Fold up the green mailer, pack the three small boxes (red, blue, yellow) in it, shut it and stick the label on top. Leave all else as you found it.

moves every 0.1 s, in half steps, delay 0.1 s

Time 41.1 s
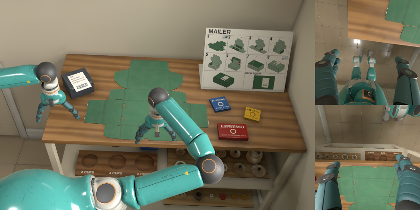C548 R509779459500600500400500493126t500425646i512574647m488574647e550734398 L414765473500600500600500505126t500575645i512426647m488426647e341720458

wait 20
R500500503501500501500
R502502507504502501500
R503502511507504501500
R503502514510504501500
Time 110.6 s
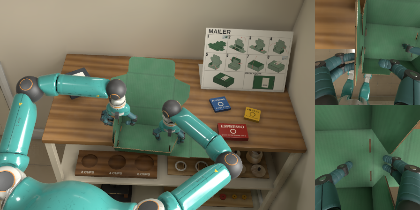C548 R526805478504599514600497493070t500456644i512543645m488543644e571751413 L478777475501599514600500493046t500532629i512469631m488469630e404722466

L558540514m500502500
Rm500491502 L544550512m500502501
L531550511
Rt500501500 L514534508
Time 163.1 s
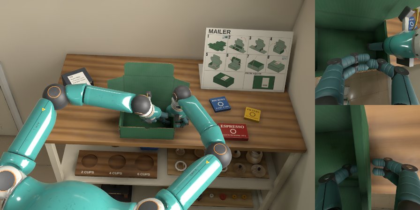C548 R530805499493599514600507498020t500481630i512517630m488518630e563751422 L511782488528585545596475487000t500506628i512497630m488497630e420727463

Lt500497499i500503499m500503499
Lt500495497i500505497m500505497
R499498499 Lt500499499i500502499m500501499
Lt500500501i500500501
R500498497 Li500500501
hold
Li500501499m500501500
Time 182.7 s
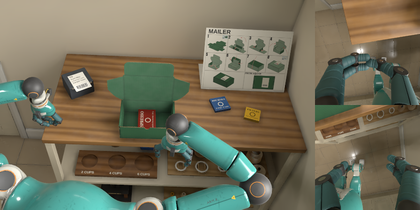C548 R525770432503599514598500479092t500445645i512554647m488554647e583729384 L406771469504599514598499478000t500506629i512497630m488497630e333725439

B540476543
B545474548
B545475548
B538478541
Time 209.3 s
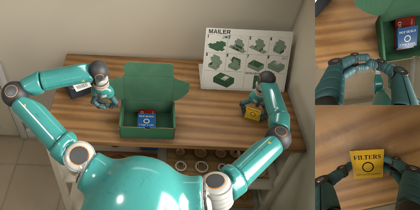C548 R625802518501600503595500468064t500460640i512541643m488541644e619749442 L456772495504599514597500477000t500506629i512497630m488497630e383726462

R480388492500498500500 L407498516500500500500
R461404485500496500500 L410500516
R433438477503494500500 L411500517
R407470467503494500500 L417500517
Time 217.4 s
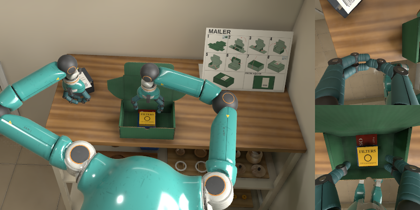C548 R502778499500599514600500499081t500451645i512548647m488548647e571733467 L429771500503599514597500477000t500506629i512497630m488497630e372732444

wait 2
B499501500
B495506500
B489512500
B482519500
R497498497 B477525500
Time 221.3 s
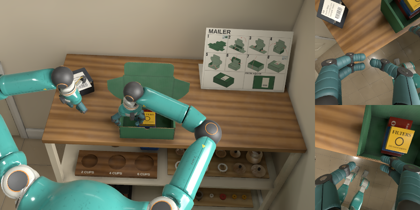C548 R484779480487597521596506528058t500462639i512537640m488537641e557739434 L438754479503594533574520436010t500514629i512487630m488487630e365717455

R550502509506482503500t500502496i500496493m500496493 L602464506514528505500t500503500i500497500m500497500
R550502509504482504500i500496494m500496494 L602464506514530505500
R550504509504484504500t500501498i500496494m500496494 L602466506513530507500t500503500i500497500m500497500
R551504510504484504500t500502497 L601466508513530507500e588474507
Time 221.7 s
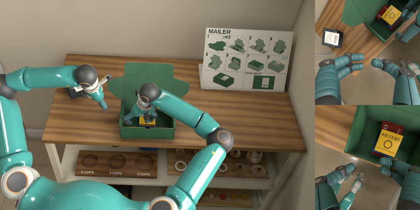C548 R495780481482596522591507541052t500464634i512533633m488533633e567742428 L460746480507591541557530424016t500517629i512484630m488484630e386712461

R550502509506484506500t500503496i500496498m500496498 L598466513513530507500t500503500i500497500m500497500e583476500
R550502509507484504500t500503497 L590464531514532505500
R550502509506482503500t500504498i500496500m500495500 L578466552514534505500t500503500i500497500m500497500
R551502510504482504500 L551472577514532505500
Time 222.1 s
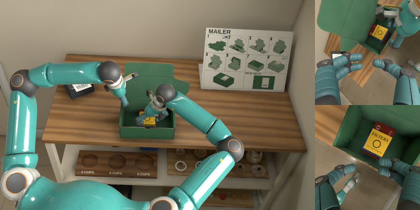C548 R506780483476594524585508552046t500467630i512529630m488530631e574744421 L481739485512588547536540416022t500520629i512481630m488481630e403708461

R550502509504484504500t500503500i500495500m500495500 L530476596516532507500t500503500i500497500m500497500
R550504509506484503500t500505500 L516480604516530507500
R550502509506484503500t500504499i500498499m500498499 L511480607514530505500t500503500i500498500m500498500
R551504510506484506500t500508497i500496498m500496498 L508482610513530507500i500498500
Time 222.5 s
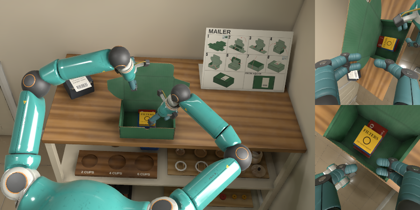C548 R516781485471593524577508563036t500471630i512525630m488525631e580747415 L488733505519583552514550414027t500523629i512478630m488478631e408711462

R547502509504484504500t500504500i500497500m500497500 L509482600513526507500m500499500
R530502506503490503500t500503501m500498501 L506488564509516503500
Rt500500501i500498500m500498500
R500500500t500506497i500494498m500494498 L497500503
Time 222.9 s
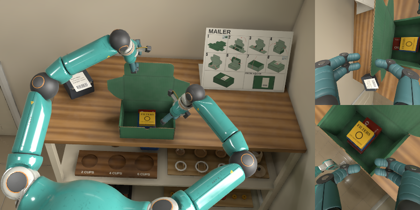C548 R524781486466591523571509570029t500476629i512522630m488522630e582748412 L490730522525581553499555417030t500524629i512477631m488477631e413713463

Rt500500499i500499500m500499500
Rt500500501i500501501m500501501
hold
R499510499e501498499 L503508500t500498500i500501500m500501500
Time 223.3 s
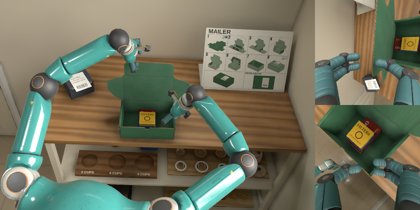C548 R524781486466591523571509570026t500478629i512520630m488520630e582748412 L490730522525581554499556417031t500524629i512477631m488477631e412713463

R500526497e506502494 L510522498t500495499i500503499m500503499e499504501
R500536497m500501500 L516534498t500495500i500505500m500505500
R501534499 L516536498t500496499i500504499m500504499
R500526500 L511532500t500499501i500502501m500502501
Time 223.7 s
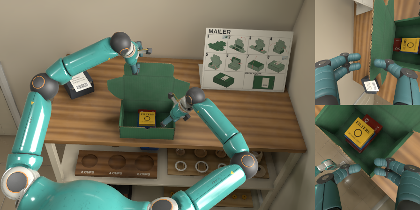C548 R524787486466591523571509570027t500477630i512521630m488522631e583749411 L492736521525581554499556417023t500520629i512480630m488480630e412715464

R500512500 L506512500t500498499i500503499m500503499
Lt500492496i500507497m500508497
R500510497m500502503 Lt500500499i500501500m500501500
Rm500503504 Lt500497499i500504499m500504499
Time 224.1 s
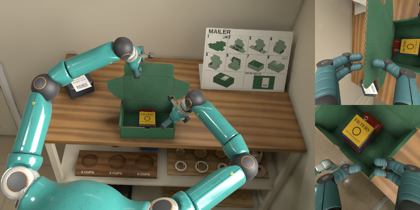C548 R524788486466591524571508570027t500477630i512521630m488521628e583750411 L493738521525581554499556417014t500516627i512484629m488485629e413716464

Lt500499503i500503502m500503502
hold
Rm500503504 Lt500497502i500503501m500503501
Rm500504504 Lt500496501i500504501m500504501
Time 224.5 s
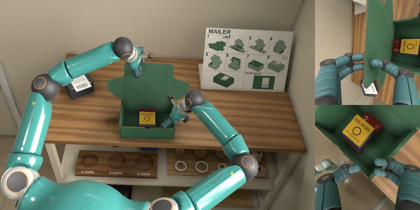C548 R524788486466591524571508570027t500477630i512521630m488521629e583750411 L493738521525581554499556417009t500514629i512487630m488488630e413716464

Rm500504505 Lt500501500i500502500m500505500
Li500500499m500505500
Lt500499499i500502499m500501499
Rm500505505 Lt500492496i500506497m500504497
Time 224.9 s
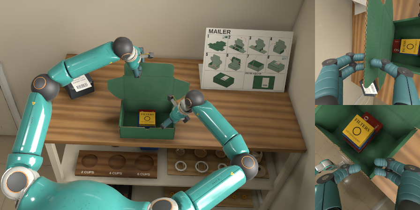C548 R524787486467591524571507570027t500477630i512521630m488521630e583749411 L493738521525581554499556417008t500515629i512488631m488492631e413716464

Lt500486492i500511494m500508494
Lt500483489i500514492m500512493
Lm500512493
Lt500484490i500514492m500512493
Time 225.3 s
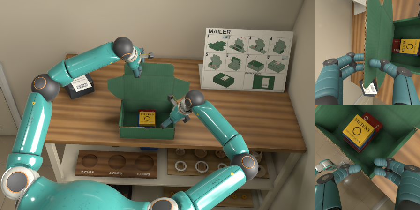C548 R524787486467591524571507570027t500477630i512521630m488521630e583749411 L493738521525581553499555417003t500512629i512490630m488493630e413716464

Rm500506504
Lt500484489
Rm500506505
Rm500507505
R500514500 L501502490507502501500
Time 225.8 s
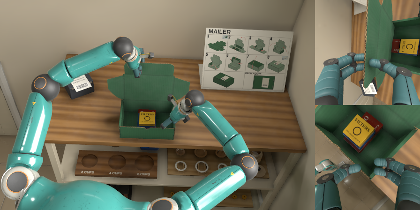C548 R524787486467591524571507570027t500477630i512521630m488521630e583749411 L493738521525581553499555416003t500512629i512490630m488493630e413716464

R500516500 L501506467514502500500
L500510450520500500500
L500518450521500501500
Rm500507505 L500528453526500502500
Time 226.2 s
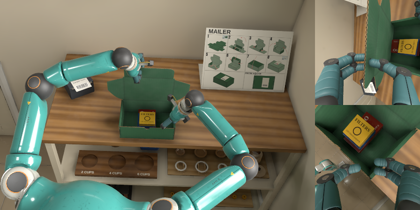C548 R524787486467591524571507570027t500477630i512521630m488521630e583749411 L493739512525573563499565424002t500511629i512491629m488493630e406715464

Rm500508505 L499542460531500502500
L501556470534500502500
L500566483534500502500t500486490i500510496
L500570494533500501500
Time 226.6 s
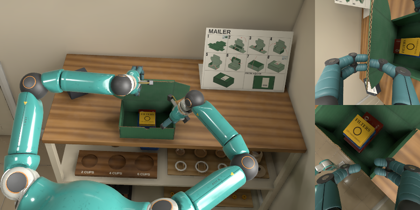C548 R524787486467591524571507570028t500477630i512521630m488522631e583749411 L493746504525555580499583444000t500509628i512494627m488493628e403716465

L500574506533500501500
L499572516530500501500
L499568524530500501500t500485487i500508497
L499560533527500501500t500483485m500514496
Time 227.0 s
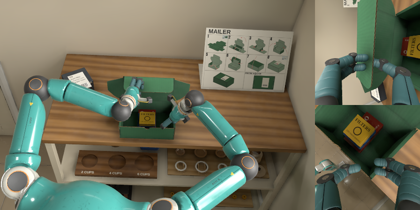C548 R524787486467591524571507570028t500477630i512521630m488522631e583749411 L493757506526532591499594467003t500512632i512494628m488490628e406723468

L499554538525500499500
L499546533516500498500
L500534517504500498500t500481482i500507498m500514498
L500528508
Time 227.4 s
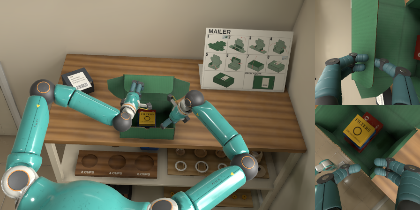C548 R524787486467591524571507570028t500477630i512521630m488522631e583749411 L493761511526517595500599483005t500513633i512494628m488489627e408728469

hold
Rm500507504 Lt500481480i500506498m500514499
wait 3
L500516497484500499500t500480479i500506499m500514500
L500502483473500499500
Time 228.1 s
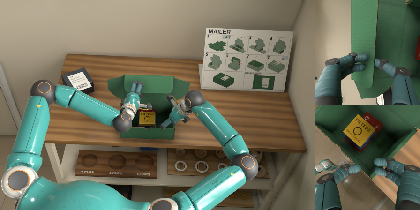C548 R524787486467591524571507570028t500477630i512521630m488522630e583749411 L493761511525517595499598483005t500513633i512494628m488488627e408727469

L499488475465500499500
L501480476463500498500t500480479m500513501
L501472482463500498500e483464486
L500466489463500498500t500481479m500513499
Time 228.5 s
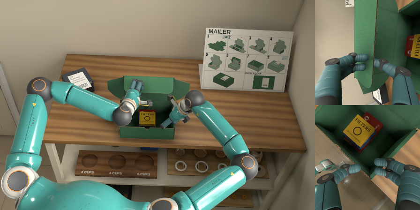C548 R524787486467591524571507570028t500477630i512521630m488522630e583749411 L493756506525536590499593463003t500512632i512493628m488489628e405720467

R501516501m500508505 L500472494469502498500t500489491i500503499m500507499
L501492499t500501501i500501500m500500499
Lt500503501i500499499m500498499
Lt500504501i500497500m500496500
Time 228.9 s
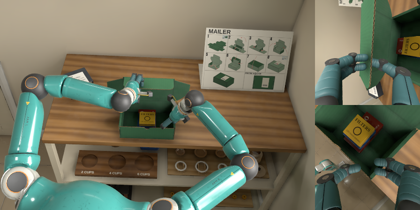C548 R524787486467591524571507570028t500477630i512521630m488522630e583749411 L493751504526549583499586449003t500512632i512493629m488491629e404717465

Lt500505500i500496500m500495500
Rm500508506 L500502503t500509499i500492501m500492501
Lt500506498i500491501m500495501
Lt500502498i500490502m500498501
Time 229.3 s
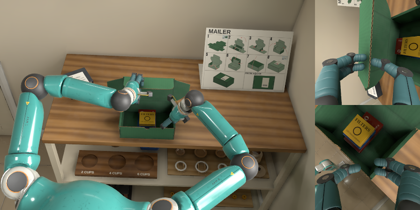C548 R524787486467591524571507570027t500477630i512521630m488522630e583749411 L493751504526550583499586448015t500518632i512488629m488485629e403717465

Li500494502m500500501
Li500499501
Rm500509506 Lm500500501
Li500502500
hold
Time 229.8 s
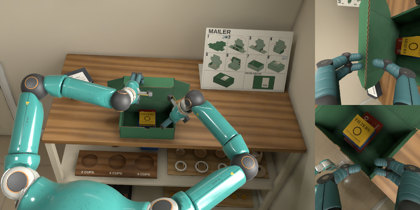C548 R524787486467591524571507570027t500477630i512521630m488522630e583749411 L493751504526550582499585448019t500519630i512483631m488483631e403717465

Li500501500
hold
hold
Rm500510506 Lm500501500
L502502504t500499500
L503502506
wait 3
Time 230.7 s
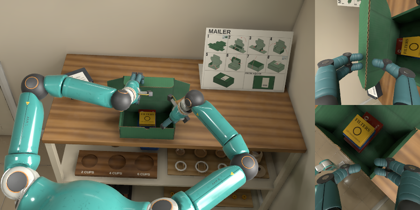C548 R524787486467591524571507570027t500477630i512521630m488522630e583749411 L493751504526550582499585448018t500518630i512483631m488483631e404717465

L477500469493498499500t500501500
R504510501 L448498445483498495500t500502500i500499500m500499500
R514476505500496500500m500511506 L421494458471498489500m500499499
R529436514504490498500 L404498488460496487500t500502500i500498500m500498499
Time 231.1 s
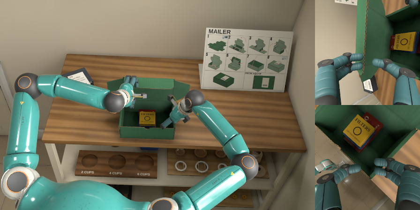C548 R525786486467591524570507571030t500477630i512521630m488527634e583749411 L483751496527558577503579439020t500519630i512482631m488482631e393716464

R539416529514480494500m500501500 L395500508454494487500
R548418543522470488500m500493496 L397500518453496485500t500502500i500497500m500497500
R551426551527464487500m500492495 L417506543457496487500
R552428555529462487500m500494496 L439514572462496488500t500503499i500497500m500497500e456524491
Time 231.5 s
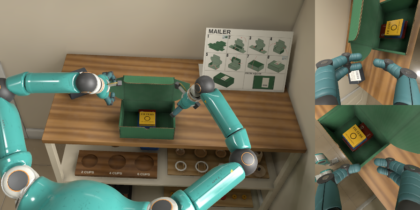C548 R535768494468590530554492584029t500477630i512521630m488525633e581743413 L463751501531578555512554417025t500521630i512480631m488480630e371721460

R551434560529460487500m500497498 L469520590470498491500t500502500e496520507
R547438567531458485500 L488522594480498495500m500499500
R530462581531460482500 L498516559490498499500
R515484589529464484500 L500506523
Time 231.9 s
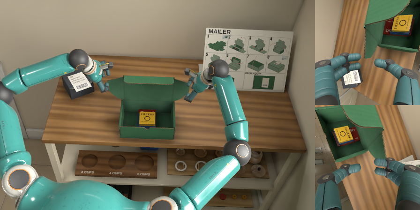C548 R545756509466586539525469592028t500477630i512522630m488523631e573739421 L459756518534584541515538409028t500523630i512478631m488478630e373725463

R503496558518476490500
R500500520
hold
hold
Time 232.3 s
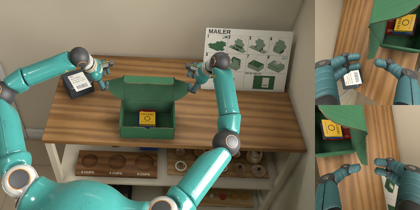C548 R545755517465584542514461591028t500477630i512522630m488523631e568738426 L459755518534584542516539409028t500523630i512478631m488478630e373725463

hold
hold
L499498499
R500500500
hold
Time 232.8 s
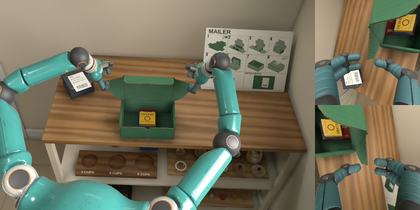C548 R545755517466584542514461591028t500477630i512522630m488523631e568738426 L459755518534584542516539409028t500523630i512478631m488478630e373725463

hold
R492518506497500500500i500499500m500499499 L509518505496502499500t500498499i500501500m500501500
R485538510492500500500t500502499i500498500m500497499 L517538511492502500500t500496498i500503499m500502499
R480550512490500499500t500499500i500500501m500499500 L519546515489500500500t500499500i500501500m500501500
R480544512492500500500t500502499i500498500m500498500 L517542514492500500500t500497499i500502499m500502499
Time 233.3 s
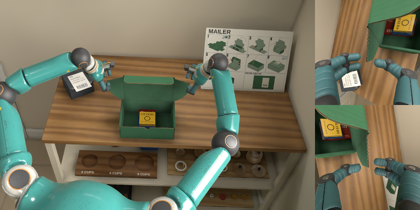C548 R543760518465586538514464592026t500478629i512521630m488521630e566741428 L461760519534586538515535408025t500521629i512479630m488479630e376728465

R489526506t500502500i500498500m500497500 L510526507t500496499i500503499m500503499
R496510502t500501499i500498499m500499499 L503510503499500499500t500494497i500505498m500504498
Rt500504499i500496499m500497499 L500500500t500500501i500502501m500502501
Rt500504500i500495500m500496500 Lt500501501i500500501m500500501
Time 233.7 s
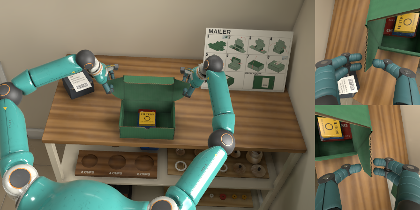C548 R541765519465587536514467593023t500479629i512519630m488519630e565742429 L463765521535587535515532406018t500517627i512483629m488482629e377729466

Rm500496501 Lt500501502i500501501m500501501
Rt500503501i500496501m500496501 Lt500497501i500504500m500504501
Rt500503501i500495501m500496501 Lt500496501
Ri500495500m500495500 Lt500496500i500505500m500504500
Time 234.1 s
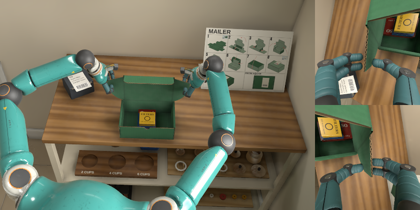C548 R541765519465587536514467593014t500483629i512514631m488515631e565742429 L463765521535587535515532406016t500517629i512484630m488484630e377729466

Rt500503500i500495500m500495500 Lt500496500i500505500m500505500
Rt500504500i500494500m500495500 Lm500505500
Rt500504500i500495500m500495500 Lt500497500i500505500m500505500
Rt500504500i500499500m500495500 Lt500497500i500505500m500505500
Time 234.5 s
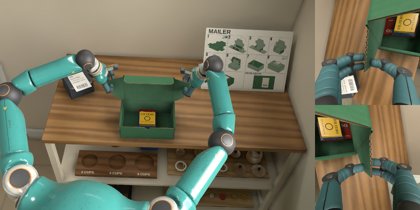C548 R541765519465587536514467593005t500487630i512509631m488510631e565742429 L463765521535587535515532406007t500513630i512489630m488489631e377729466

Rt500504500i500501499m500495500 Lt500496500m500505500
Rt500501499i500497498m500499499 Lt500501500i500505500m500505500
Rt500503497i500494497m500497497 Lt500499498i500501499m500501498
Rt500505495i500492496m500495496 Lt500496497i500503498m500503497
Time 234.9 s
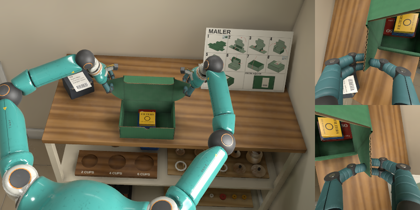C548 R541765519465587536514467593002t500489630i512508631m488508631e565742429 L463765520535587535515532406002t500512630i512493631m488493632e377729466

Rm500496497 Lt500493495i500503497m500503497
Rt500506496m500495497 Lt500493496
Lt500493496i500504498m500505498
Ri500494498
